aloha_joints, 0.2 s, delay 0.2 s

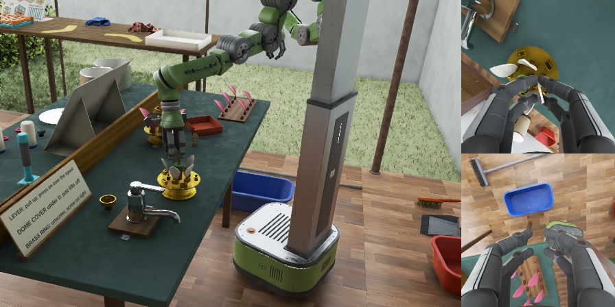R joints 29 -31 83 59 122 145 -98, 399 -376 210, -1 0 -100, -98 -19 1, 16, tips 18 -16 146, 18 16 146, -18 17 147, -18 -16 146. L joints 82 23 47 16 136 97 -143, 94 760 123, -23 12 -97, 81 -52 -26, 0, tips 18 6 145, 18 -7 146, -18 -7 146, -18 6 146. Torso joints 818. Base. Camera -817 1777 796, 50 -75 -43, -81 -58 6
[1.437, 0.397, 0.823, 0.280, 2.372, 1.701, -2.495, 0.00, 0.018, 0.006, 0.145, 0.018, -0.007, 0.146, -0.018, -0.007, 0.146, -0.018, 0.006, 0.146, 0.514, -0.540, 1.450, 1.030, 2.131, 2.529, -1.718, 0.13, 0.018, -0.016, 0.146, 0.018, 0.016, 0.146, -0.018, 0.017, 0.147, -0.018, -0.016, 0.146, 0.818, 0.000, 0.000, 0.000]

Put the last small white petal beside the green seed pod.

[1.437, 0.413, 0.784, 0.280, 2.384, 1.672, -2.477, 0.00, 0.018, -0.006, 0.139, 0.019, 0.012, 0.135, -0.017, 0.012, 0.136, -0.017, -0.012, 0.136, 0.514, -0.540, 1.450, 1.030, 2.131, 2.529, -1.718, 0.13, 0.018, -0.016, 0.146, 0.018, 0.016, 0.146, -0.018, 0.017, 0.147, -0.018, -0.016, 0.146, 0.818, 0.000, 0.000, 0.000]
